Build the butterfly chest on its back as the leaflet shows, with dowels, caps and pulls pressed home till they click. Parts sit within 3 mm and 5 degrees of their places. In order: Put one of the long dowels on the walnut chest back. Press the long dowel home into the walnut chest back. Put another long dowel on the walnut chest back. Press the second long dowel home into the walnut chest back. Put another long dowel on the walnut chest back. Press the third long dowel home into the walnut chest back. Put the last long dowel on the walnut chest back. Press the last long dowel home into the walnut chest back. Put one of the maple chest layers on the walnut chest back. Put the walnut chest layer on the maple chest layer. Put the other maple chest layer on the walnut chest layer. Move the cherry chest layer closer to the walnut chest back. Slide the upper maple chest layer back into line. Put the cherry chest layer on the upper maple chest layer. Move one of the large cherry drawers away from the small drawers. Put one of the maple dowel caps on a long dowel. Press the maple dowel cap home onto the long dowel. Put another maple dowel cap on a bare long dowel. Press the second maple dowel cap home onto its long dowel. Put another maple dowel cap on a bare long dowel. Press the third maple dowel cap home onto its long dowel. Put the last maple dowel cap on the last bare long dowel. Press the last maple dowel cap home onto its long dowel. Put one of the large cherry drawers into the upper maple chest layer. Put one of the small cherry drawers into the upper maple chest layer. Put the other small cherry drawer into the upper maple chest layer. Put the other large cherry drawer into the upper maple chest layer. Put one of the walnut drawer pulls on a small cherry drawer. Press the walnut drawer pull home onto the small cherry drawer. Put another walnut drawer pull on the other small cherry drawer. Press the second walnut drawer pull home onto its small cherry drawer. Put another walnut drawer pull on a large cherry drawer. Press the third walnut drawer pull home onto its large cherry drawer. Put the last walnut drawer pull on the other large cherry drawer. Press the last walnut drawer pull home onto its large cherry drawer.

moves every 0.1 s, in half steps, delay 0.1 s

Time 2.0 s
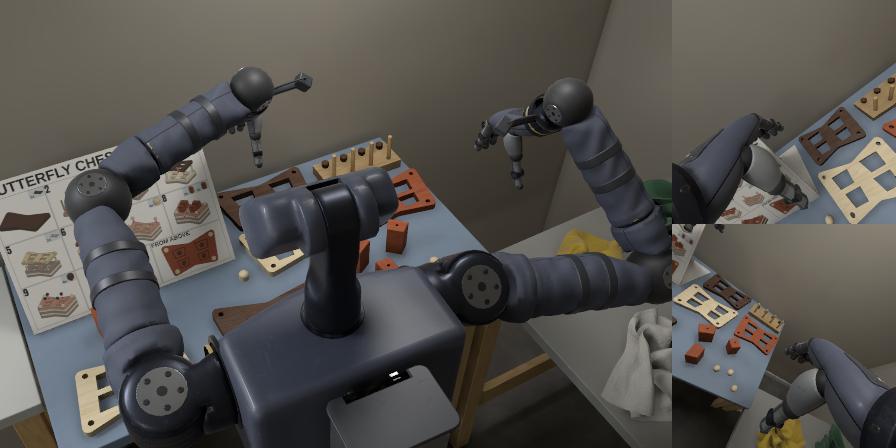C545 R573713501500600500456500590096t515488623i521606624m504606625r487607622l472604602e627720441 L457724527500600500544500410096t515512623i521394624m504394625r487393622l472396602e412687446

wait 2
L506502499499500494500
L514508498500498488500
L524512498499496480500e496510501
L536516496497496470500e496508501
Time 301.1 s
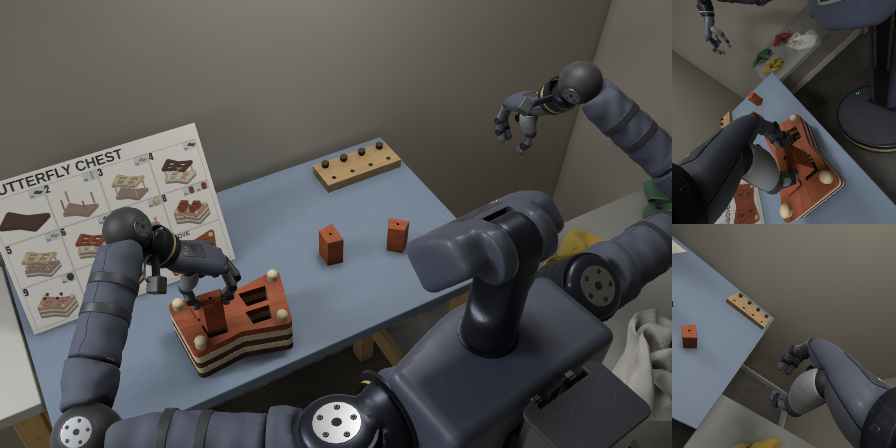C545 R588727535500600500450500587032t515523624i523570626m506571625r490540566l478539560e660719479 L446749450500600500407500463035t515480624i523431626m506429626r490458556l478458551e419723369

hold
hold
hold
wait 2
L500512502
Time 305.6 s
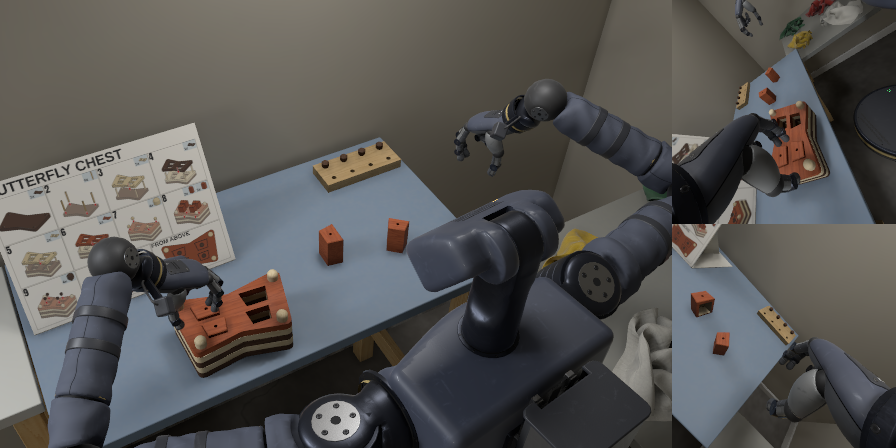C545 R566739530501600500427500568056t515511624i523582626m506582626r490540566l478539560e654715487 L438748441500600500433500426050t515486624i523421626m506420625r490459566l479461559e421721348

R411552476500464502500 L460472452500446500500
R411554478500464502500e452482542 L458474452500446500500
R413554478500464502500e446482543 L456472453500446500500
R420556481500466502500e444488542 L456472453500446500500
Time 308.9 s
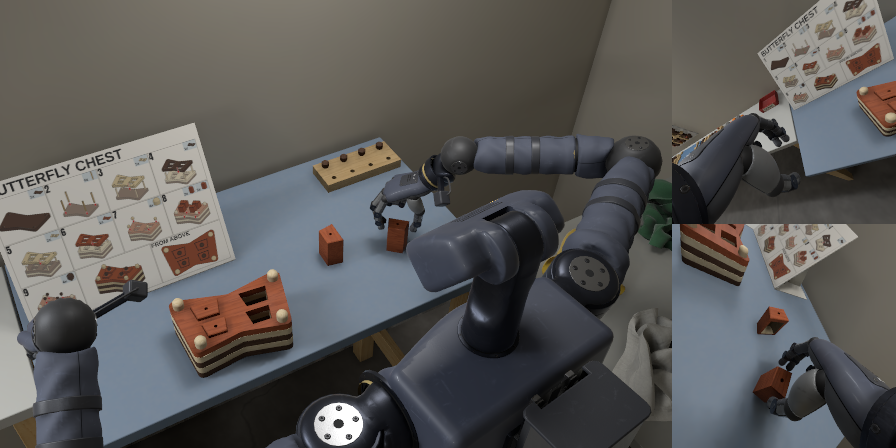C545 R533773522500600500403500523047t515516624i523579626m506578626r490540566l478539560e634713503 L405727404500600500566500425050t515486624i523421626m506420625r490459566l479461559e436716315

Rt500504500i500494500m500495500
Ri500494500m500495500
Rt500504500i500494500m500494500
Rt500499500i500494500m501500500
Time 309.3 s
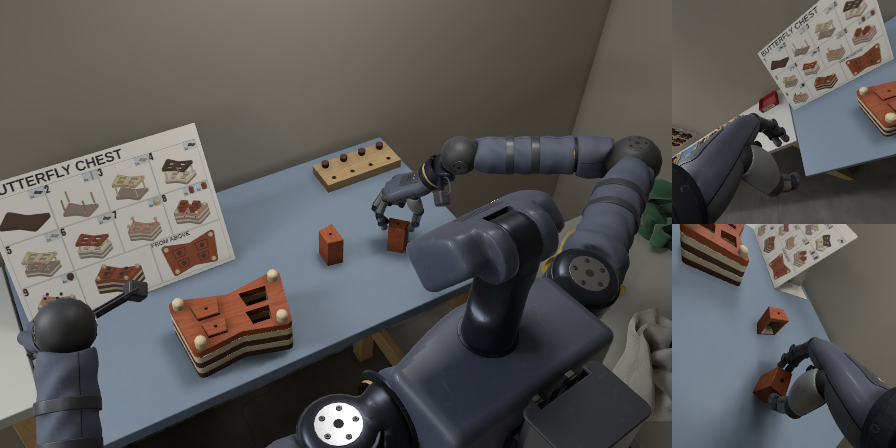C545 R533773522500600500403500523038t515519624i523572626m506573626r490540566l478539560e634713503 L405727404500600500566500425050t515486624i523421626m506420625r490459566l479461559e436716315

Ri500496500
Rt500506499i500497499m500497498
Rt501513498i500496498m500494498r500501498l501500497
Rt501516497i499495498m499492498r500500497
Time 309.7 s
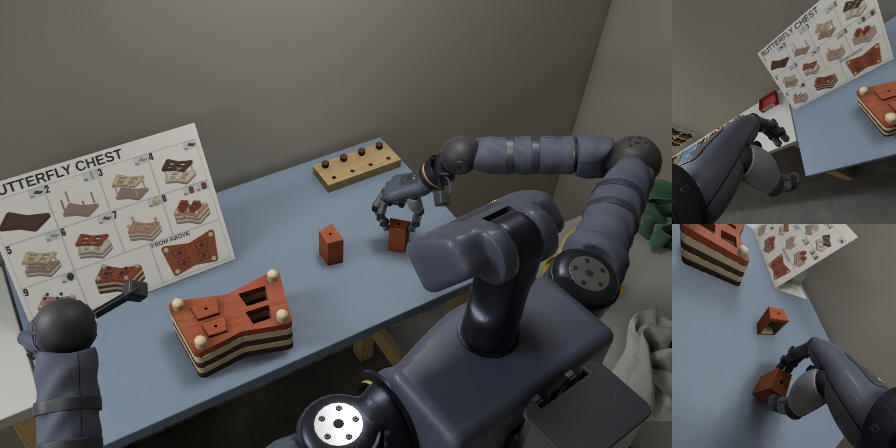C545 R533773522500600500403500523037t515518624i524569626m506572625r490540566l478539560e634713503 L405727404500600500566500425050t515486624i523421626m506420625r490459566l479461559e436716315

Rr500500497
Ri499494499r500500497l501500497
Rm500493498r500500497
Rl500500498
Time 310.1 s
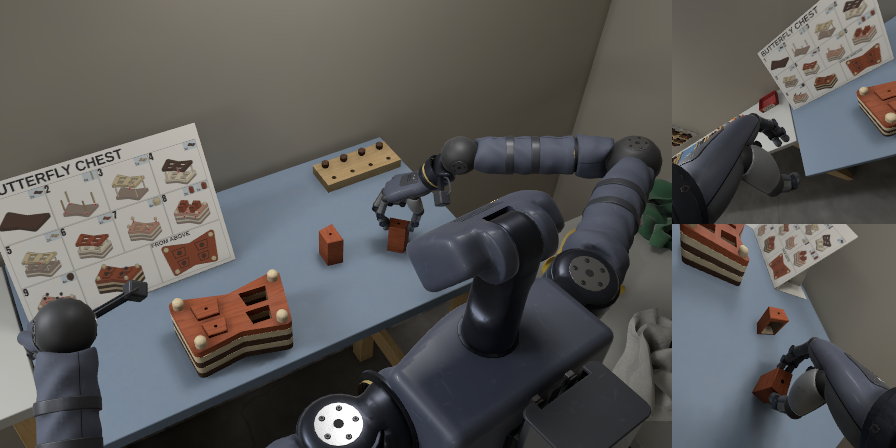C545 R533773522500600500403500523035t515520624i523569625m506571625r490540562l479539556e634713503 L405727404500600500566500425050t515486624i523421626m506420625r490459566l479461559e436716315

Rt500513498r500500497l500500498
R502494500
R500482500r500501497l500501498
R495468495
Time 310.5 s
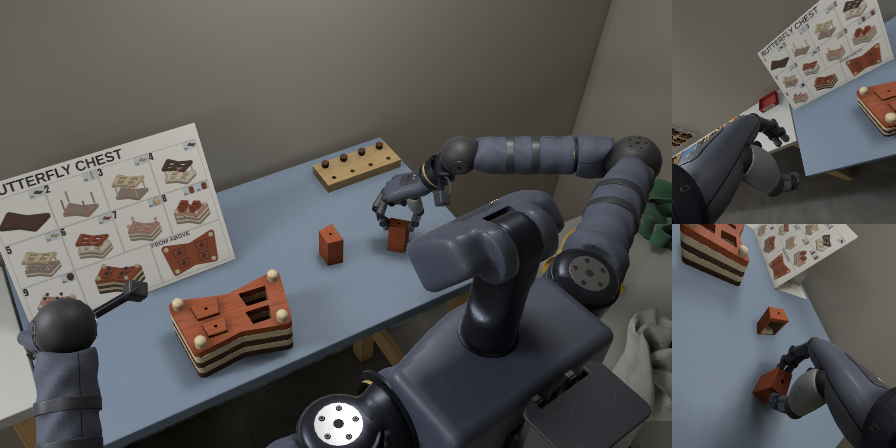C545 R533772522500600500403500523035t515520624i524569625m506571625r490540559l479539553e634713503 L405727404500600500566500425050t515486624i523421626m506420625r490459566l479461559e436716315

R486456486
R468456469r499501499l500501499
R445460450e457468519
R431468436
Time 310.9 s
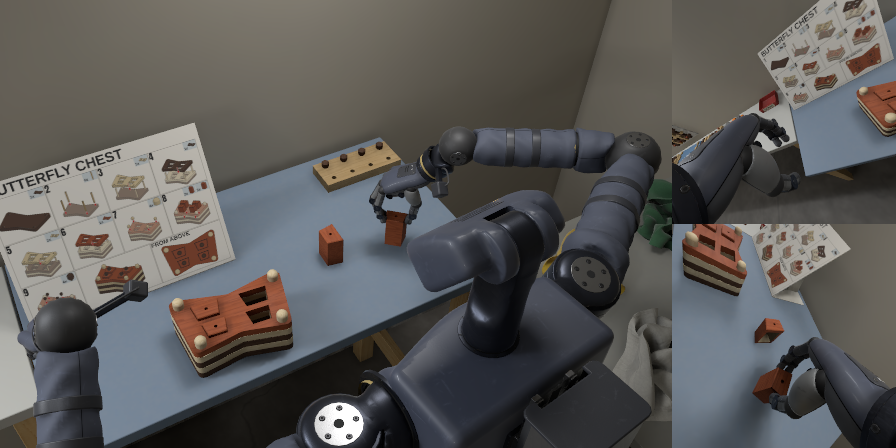C545 R528763517500600500403500523035t515520624i524569625m506571625r490541557l478541552e629709505 L405727404500600500566500425050t515486624i523421626m506420625r490459566l479461559e436716315

R425474429t501513498r500502499l500501499
R423476428
R423476430
R425476429500492500500e413468514
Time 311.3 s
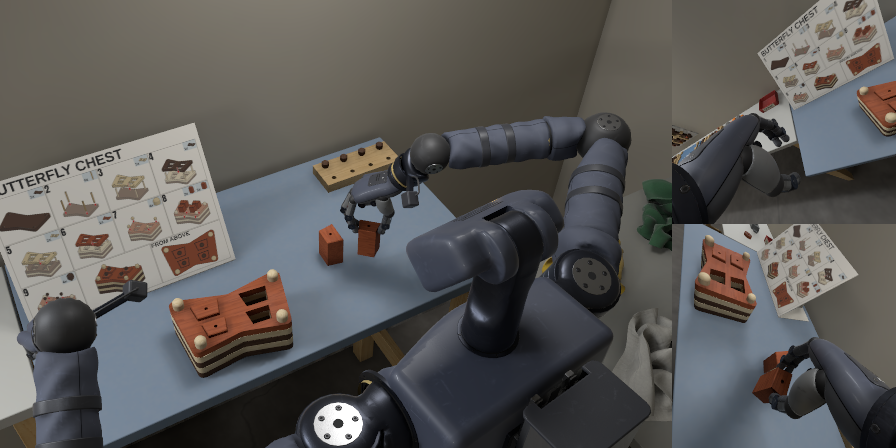C545 R512757502500600500403500523035t515520624i524569625m506571625r490543556l478542551e612703510 L405727404500600500566500425050t515486624i523421626m506420625r490459566l479461559e436715315

R425476429500478502500e414470508
R425476429500470502500
R423476430500468500500
R423476430500466500500
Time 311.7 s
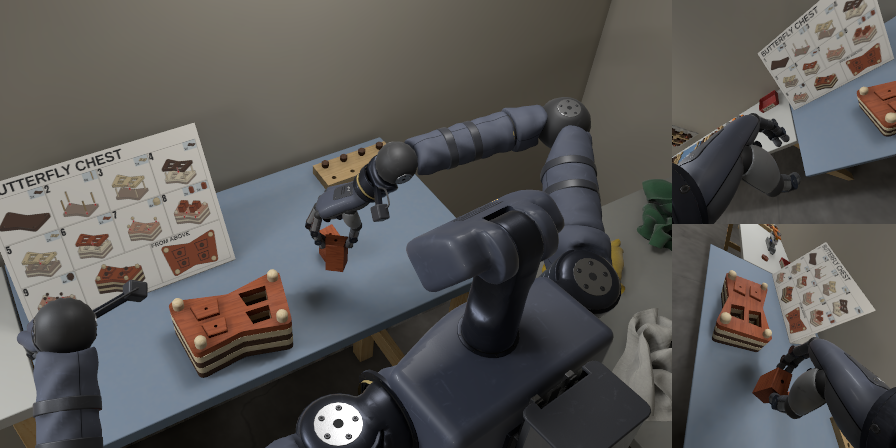C545 R495752487500600501400500507035t515520624i524569625m506571625r490543556l478542551e593697511 L405727404500600500566500425050t515486624i523421626m506420625r490459566l479461559e436715315

R423476430500466502500e411486490
R425476429502466502500
R425474429502468502500
R428480431500468502500
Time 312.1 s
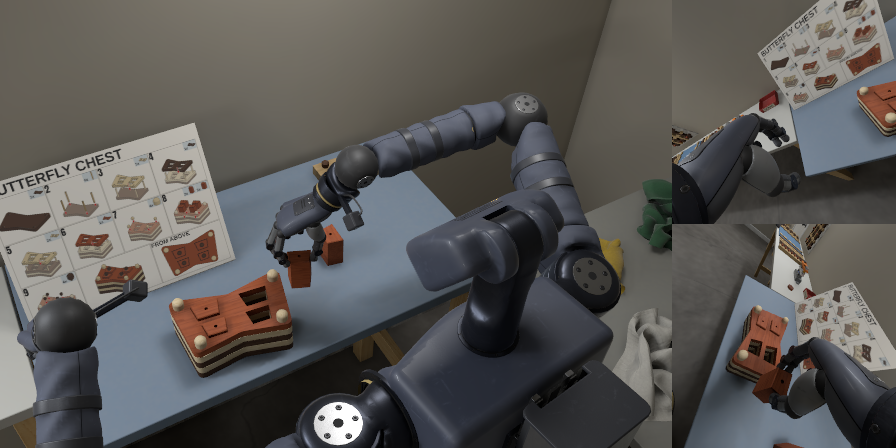C545 R479747472500600502402500481035t515520624i524569625m506571625r490543556l478542551e573695508 L405727404500600500566500425050t515486624i523421626m506420625r490459566l479461559e436715315

R433488438500470502500
R447504452500476502500e436510478
R468524469500482500500
R485526484500488502500
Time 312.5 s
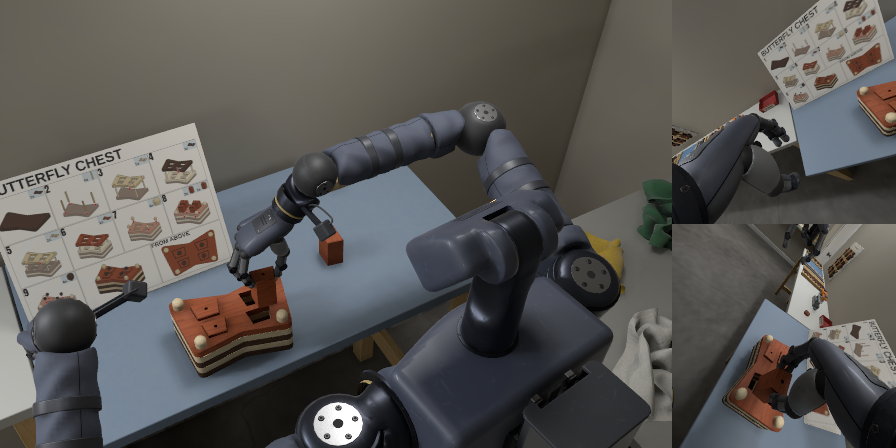C545 R466746460499600502408500462035t515520624i524569625m506571625r490543556l478542551e559698504 L405728404500600500566500425050t515486624i523421626m506420625r490459566l479461559e436715315

R497514494
hold
R502500502
hold
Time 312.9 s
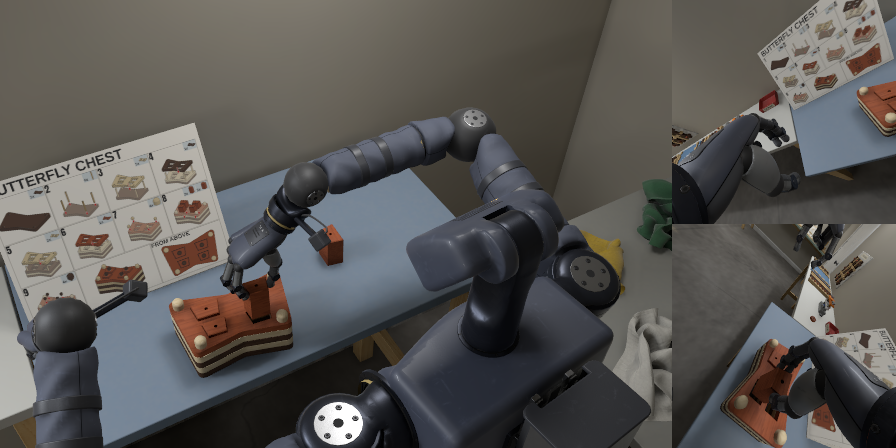C545 R465749459498600502409499458035t515520624i524569625m506571625r490543556l478542551e558700504 L405727404500600500566500425050t515486624i523421626m506420625r490459566l479461559e436715315

hold
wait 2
R500510502500500498500
R499522504500502498500
R499526504
